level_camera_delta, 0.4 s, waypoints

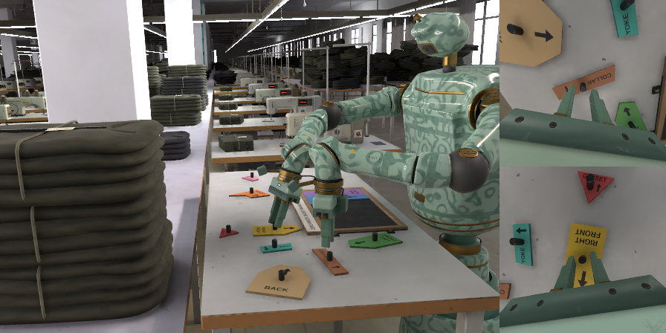R 60 464 1282, -32 94 -13, -39 0 92, 28. L 175 434 1060, -1 100 0, 38 0 92, 28. Base. Camera 491, -1 23 97, 100 3 0

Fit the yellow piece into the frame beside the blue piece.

R499504499500500500500 L500501499 B500500500
